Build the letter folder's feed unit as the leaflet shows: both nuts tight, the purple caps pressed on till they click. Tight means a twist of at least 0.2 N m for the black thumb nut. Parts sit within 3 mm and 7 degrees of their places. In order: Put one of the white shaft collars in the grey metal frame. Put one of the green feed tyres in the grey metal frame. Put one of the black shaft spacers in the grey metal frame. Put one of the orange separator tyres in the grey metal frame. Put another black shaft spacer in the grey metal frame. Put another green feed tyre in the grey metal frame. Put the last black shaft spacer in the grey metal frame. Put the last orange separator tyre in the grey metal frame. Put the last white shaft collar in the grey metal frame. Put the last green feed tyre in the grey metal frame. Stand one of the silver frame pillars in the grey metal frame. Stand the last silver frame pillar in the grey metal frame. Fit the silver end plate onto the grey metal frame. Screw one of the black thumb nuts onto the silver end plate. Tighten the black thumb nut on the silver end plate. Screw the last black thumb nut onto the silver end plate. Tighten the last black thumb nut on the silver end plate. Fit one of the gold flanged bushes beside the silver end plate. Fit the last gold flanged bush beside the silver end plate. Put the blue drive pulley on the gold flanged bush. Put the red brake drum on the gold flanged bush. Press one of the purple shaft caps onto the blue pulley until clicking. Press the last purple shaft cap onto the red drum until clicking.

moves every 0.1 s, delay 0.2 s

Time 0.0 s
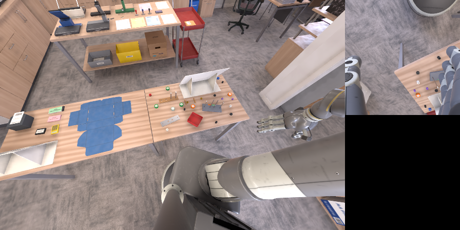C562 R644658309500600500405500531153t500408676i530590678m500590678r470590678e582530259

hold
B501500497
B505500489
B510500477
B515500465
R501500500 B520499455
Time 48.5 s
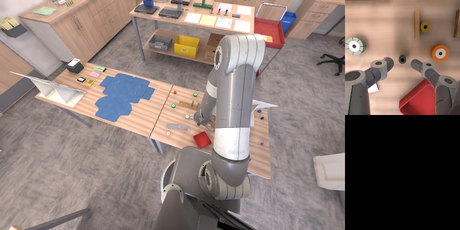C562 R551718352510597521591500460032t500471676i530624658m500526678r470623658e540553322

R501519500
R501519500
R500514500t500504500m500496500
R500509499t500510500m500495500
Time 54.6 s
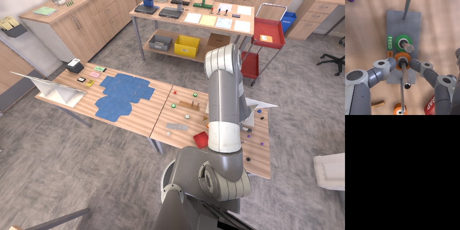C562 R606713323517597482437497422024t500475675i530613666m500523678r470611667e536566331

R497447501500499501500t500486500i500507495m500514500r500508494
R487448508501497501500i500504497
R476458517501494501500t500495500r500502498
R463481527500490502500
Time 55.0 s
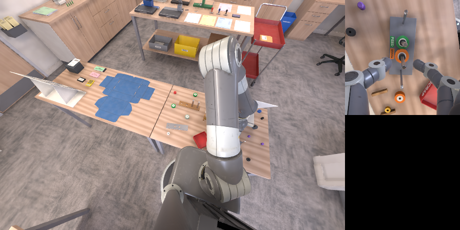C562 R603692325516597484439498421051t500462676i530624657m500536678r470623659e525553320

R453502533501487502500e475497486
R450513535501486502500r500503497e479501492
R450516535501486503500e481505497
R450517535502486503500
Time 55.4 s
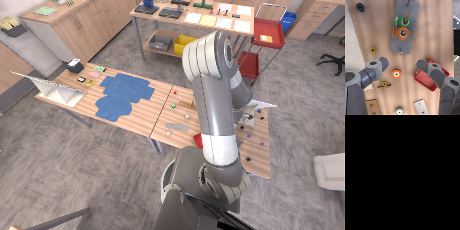C562 R587689336516598488452498412054t500461676i530624657m500538678r470622659e514550313

R450517535502486503500
R450516534502486504500
R450516534502486504500
R451516534502486504500
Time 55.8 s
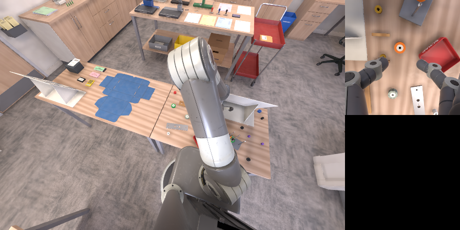C562 R565696352515599493472497404054t500461676i530624657m500538678r470622659e505554313

R451516535501486504500
R451516535501486504500
R451517535501486504500
R451517535501486504500
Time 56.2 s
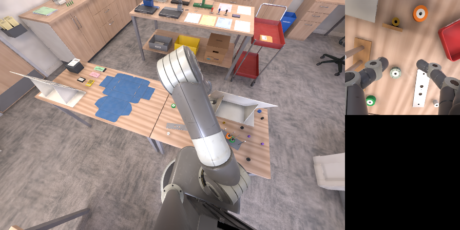C562 R540704369510599497496498400054t500461676i530624657m500538678r470622659e498561315

R451516535501486504500
R450516535501486504500
R452516534501486504500
R455515532501487504500
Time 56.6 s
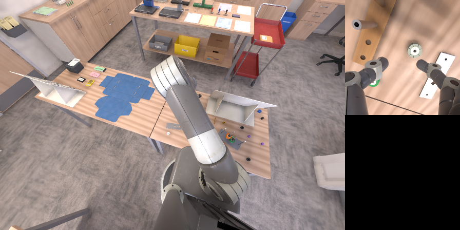C562 R517712384505600499517498402054t500461676i530624657m500538678r470622659e493572320

R461513529501489504500
R472509521501492503500
R483505513500495502500
R493502506
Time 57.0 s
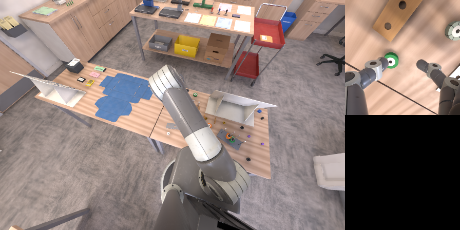C562 R500718396501600499534499406054t500461676i530624657m500538678r470622659e490582324

R499501502501499501500
hold
R501499500
hold
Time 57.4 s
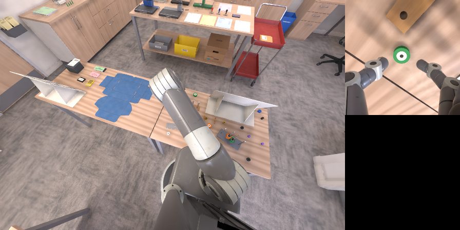C562 R498718398500600499536499407054t500461676i530624657m500538678r470622659e491584325

hold
R500506500
R500515501
R501519501
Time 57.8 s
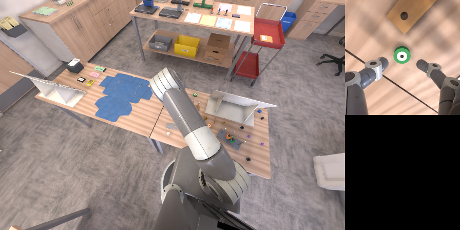C562 R498719398500600500536500407054t500461676i530624657m500538678r470622659e491584325

R500516501m500499500r500503497
R500511499t500509500m500491500
R500506499t500503500m500495499r500502498
R500503500t500512497i500497502m500481495r500499500
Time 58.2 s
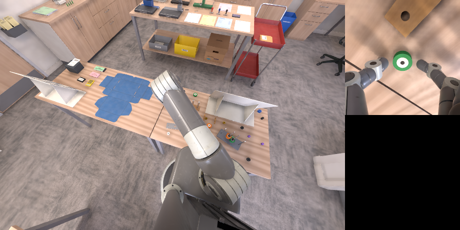C562 R498726398500600499536500407050t500462676i530624657m500536678r470622660e491589327

Rt500504500i500500499m500496500r500503497
Rt500503501m500499502
R501500500t500507499i500500501m500491498r500505496
Rt500517495i500497503m500473490r500500499
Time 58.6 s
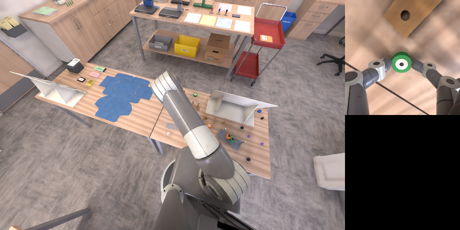C562 R498727398500600500536500407037t500468675i530623658m500528678r470619662e491590327

Rt500522492i500492506m500466485r500495504
R500499500t500516495i500492506m500475490r500492506
R500493499t500516495i500492506m500476491r500494504
R503486498500501500500t500514496i500492505m500479493r500496502
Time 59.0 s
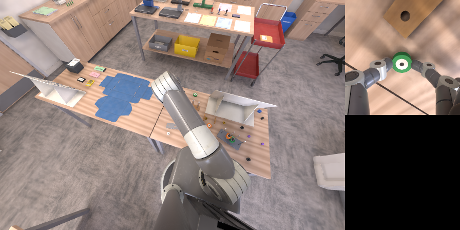C562 R498727398500600500536500407033t500470675i530616664m500526677r470611668e491590327

R512482491500504500500t500513497i500492505m500481494
R522481484500506500500t500512497i500492505m500482494r500502498
R534482476499509500500t500511497i500493504m500483494e514470494
R543483470499511500500t500510497i500493504m500484495r500505497
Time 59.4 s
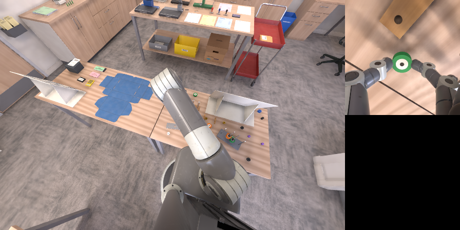C562 R503720394500600500531500405033t500470675i530607669m500526677r470603673e492582325

R547484466499512500500t500509498i500493504m500486496
R549483465499513500500i500494503
R549483465499513500500t500508498i500494503m500487496
R550483465499513499500m500488496
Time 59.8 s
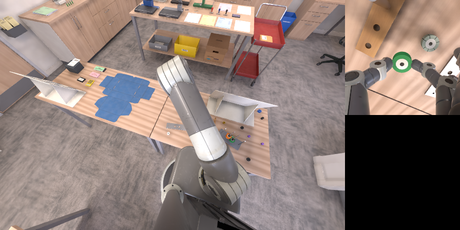C562 R523713380499600500513500401034t500469675i530599674m500526677r470607671e501567322

R550483465499513499500t500507498m500489497
R549484464499512500500
R550484465499513500500i500499501
R549483465499513500500m500490497
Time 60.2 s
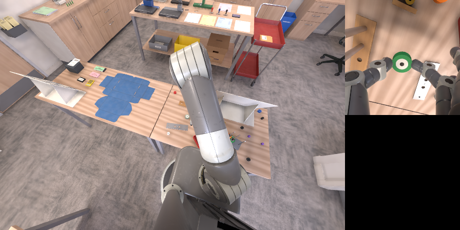C562 R545705365500600500494500400034t500469675i530595676m500526678r470608670e512556318

R549483465499513500500t500506499
R549484465499513500500
R550484465499513499500
R550483465499512499500
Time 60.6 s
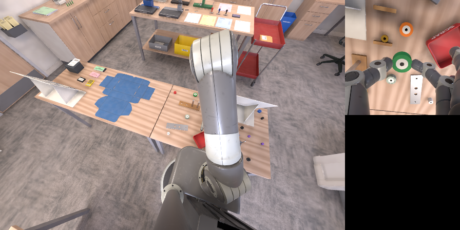C562 R567698349499600500474500404034t500469676i530595676m500526678r470608670e524547314

R549483465499513500500m500491497
R549483465499513500500t500505499m500492498
R550484465499513500500
R548486466499513500500i500501499e527495495
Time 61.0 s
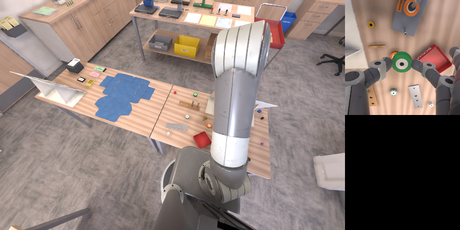C562 R589690333499600500455499411035t500469676i530595676m500526678r470608670e535542310

R545494467499512500500i500502499m500493498r500501499
R540502471499510499500t500504499i500503499
R527509482499507499500i500503498r500502498
R513512491i500503498r500505497
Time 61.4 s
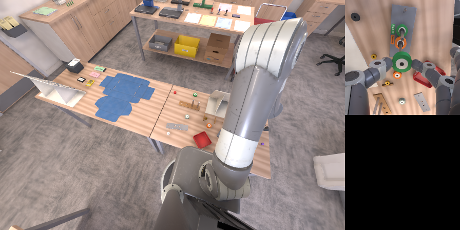C562 R610688318498600499439498421035t500469676i530597675m500527678r470605672e548542310

R505508497
hold
R499499500500501500500
hold
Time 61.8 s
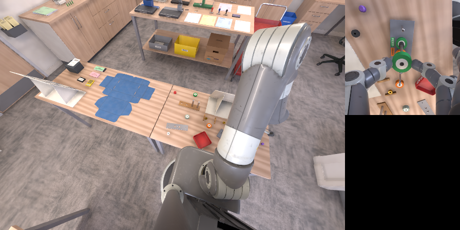C562 R613690316499600499438498422035t500469676i530599674m500527678r470608670e552544312

R500500500
hold
R500503501
R500505501
R500505501
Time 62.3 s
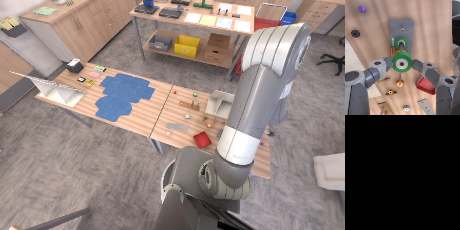C562 R613691316498600499437498423035t500469676i530599674m500527678r470609670e552545313

R500505500
R500505500
R500504500
R500502500
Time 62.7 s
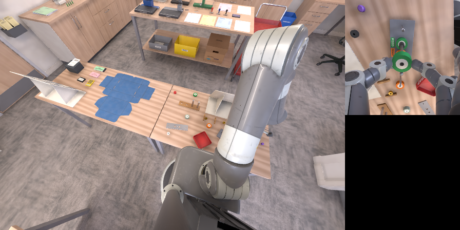C562 R613693317498600499437498423035t500469676i530599674m500527678r470609670e554546314

hold
hold
R500507500
R500515500
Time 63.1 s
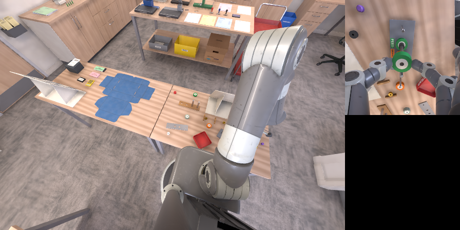C562 R613694317498600499437498423035t500469676i530599674m500527678r470609670e554546314

R500523500
R500528500
R500530500
R500528500
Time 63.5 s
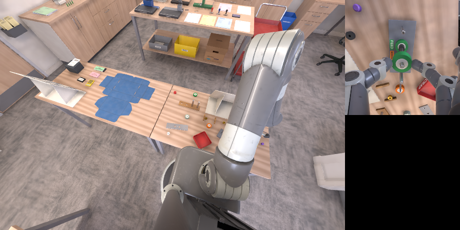C562 R613702316498600498437498422035t500469676i530599674m500527678r470609670e559552319

R500521500
R499514500t500503499m500494498r500501499
R499508500t500501500m500498500
R500504500t500499500m500501500r500501500
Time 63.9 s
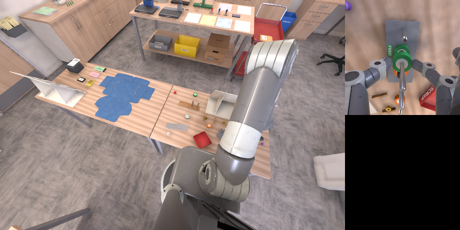C562 R613713316498600498437498423035t500469676i530599674m500527678r470609670e565558323

Rt500498500m500502500
Rt500497500m500503500
Rt500495500m500504500r500501499
Rt500497500i500512493m500505500r500508494
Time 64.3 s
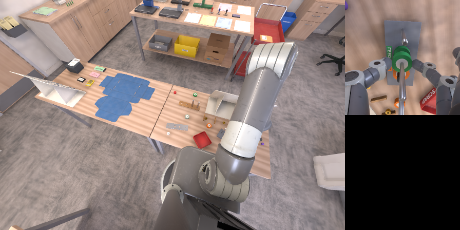C562 R613714316498600499437498422039t500466676i530599674m500529678r470608670e566559323

Ri500518489m500504500r500512491
R500498500i500518488r500512491
R500489500i500513491r500508493
R500476500t500505500i500509493m500496500r500505495
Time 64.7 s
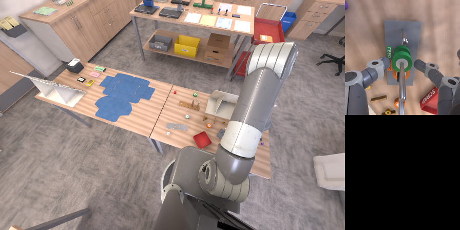C562 R613714316498600499437498423047t500464676i530613666m500533678r470617663e566559323

R500459500m500495500
R503448498500497500500t500506500
R520456491499485498500t500501500m500499500
R539472483498473497500t500507498i500498502m500490497r500504496
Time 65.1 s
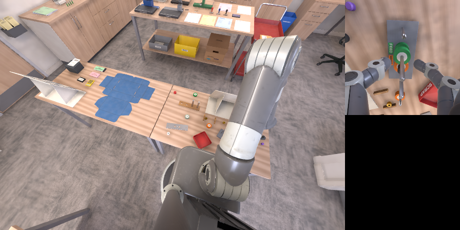C562 R613698316499600499438499421038t500468676i530624657m500530678r470619662e557548316

R551491480497467496500t500502500i500501500m500497500r500506495
R554505480498465496500t500508498i500498502m500491498r500504496
R552511484499465496500t500501500i500500499m500500501r500505495e549505485
R551512488500466495500t500499500i500501499m500503501
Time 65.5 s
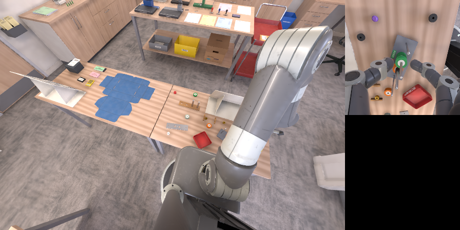C562 R633692308505600498481499402028t500472675i530624658m500524677r470622660e568545309

R552512492501466495500t500497501i500504496
R553512498502466495500i500503497m500503501
R555512506502465495500i500504496
R555513516503463495500
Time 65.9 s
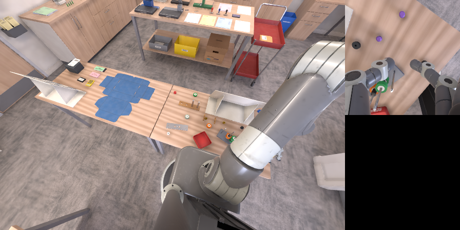C562 R657697305511599503534499406031t500472676i530622660m500526678r470624657e590550300

R552513527504461496500
R546513538505461496500
R539514547506461497500
R530514554506461497500
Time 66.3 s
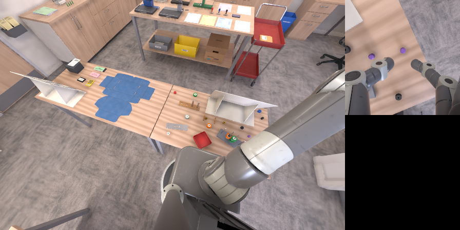C562 R677702314512598513576499435032t500472676i530622660m500527678r470624657e608560292

R523514557506461498500
R516513558506462499500
R512513556506465500500
R508511550506470500500
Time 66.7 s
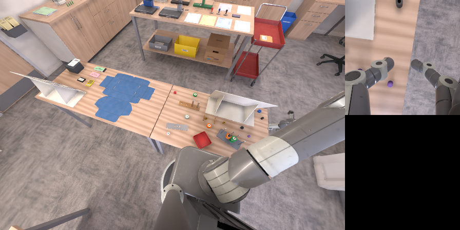C562 R690709340501597526600500497032t500472676i530622660m500527678r470624657e621578290

R505510543505474501500
R502508537504477501500
R501507530503482501500
R501505520503489500500
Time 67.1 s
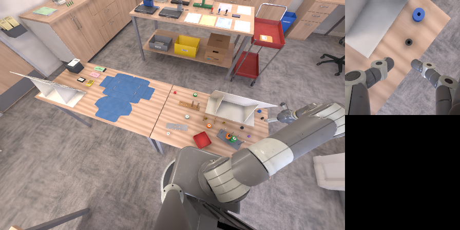C562 R692713360487595529592500538032t500472676i530622660m500527678r470624657e627600295

R499503509502495500500
hold
hold
R500500500
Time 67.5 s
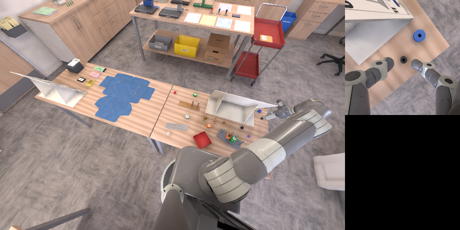C562 R692715365484594530588500548032t500472676i530622660m500527678r470624657e627609297

R501505501
R502517502
R502526502
R502525501
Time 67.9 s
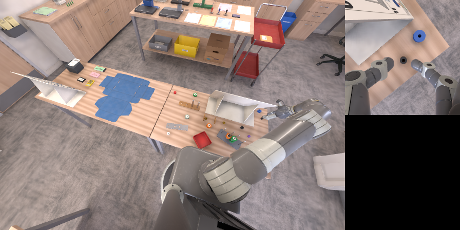C562 R693716365484594530588500548032t500472676i530622660m500527678r470624657e627613297

R501518500t500505500i500503497m500495500
R500511500
R500506500t500505500m500495500
R500503500t500505500m500495500
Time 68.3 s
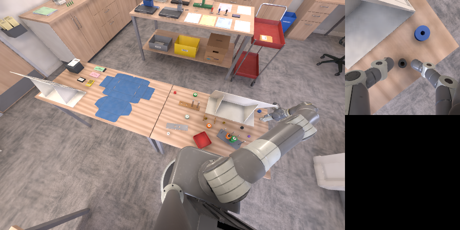C562 R693726365484594530588500548028t500473676i530621660m500524678r470624657e627622298

Rt500505500m500495500
Rt500502500m500499500
Rt500506498i500503498m500491497r500498502
R500498500t500513495i500499501m500480492r500496504
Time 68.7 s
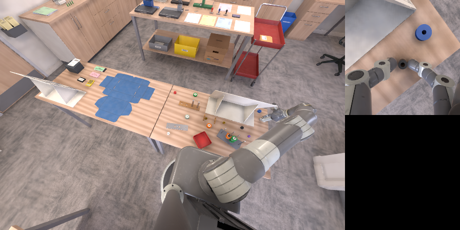C562 R693727365484594530588500548017t500478676i530621660m500519678r470624657e627622298

R500492500t500520492i500495504m500471486r500493506
R500486496500503500500t500515494i500492506m500479490r500492506
R499484487500508500500t500508497i500492506m500487495r500492506
R499482480500512500500t500505499i500492506m500492497r500492506
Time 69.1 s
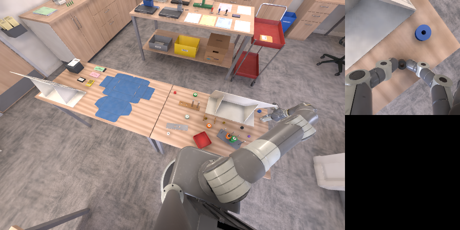C562 R693724364484594530589500546011t500481675i530617664m500515677r470618663e627617297

R498483473500517500500i500492505m500491497r500492505
R497487467500520500500t500506498i500492505m500489496r500492505
R495488464500522500500t500508497i500493504m500487495r500492505
R493487460500525500500t500510496i500493504m500486494r500492505
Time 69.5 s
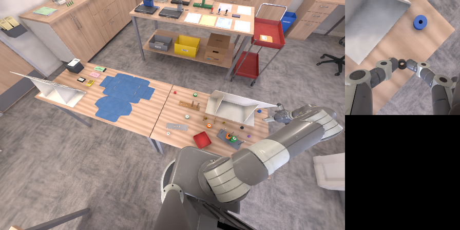C562 R693718355491594533596499527012t500481676i530608670m500516677r470609669e628595290

R490486456500527500500i500494503m500485494r500492504
R487485453499529500500i500495502r500493504
R483483451499533500500i500496502r500494503
R477482450499535500500i500496502
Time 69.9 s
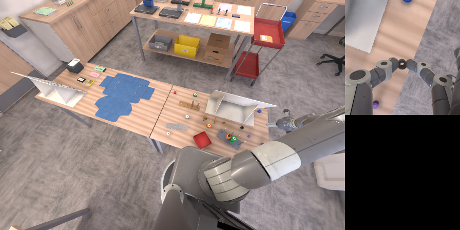C562 R689711334508594534598499481012t500481675i530599674m500516677r470599675e623574282

R468482451499536500500
R461481456500537501500
R453481465499537501500
R451483474499535500500
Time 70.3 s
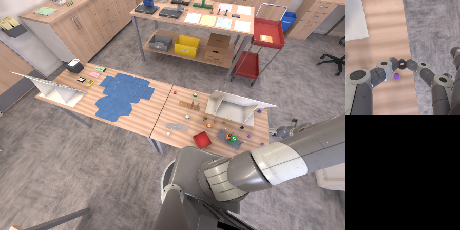C562 R676703313525594525573499431012t500481675i530596676m500516677r470595676e610554276

R460488488499526500500
R471493496499518501500
R477495500499515501500
R477495501499514501500
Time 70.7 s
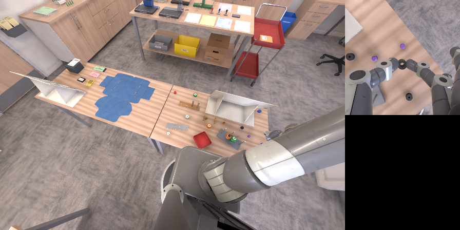C562 R661696305532594513541499409012t500481675i530596676m500516677r470595676e595543281

R476494502499513501500e466496532
R478494503499512500500
R480495503499512500500
R482495505499512500500
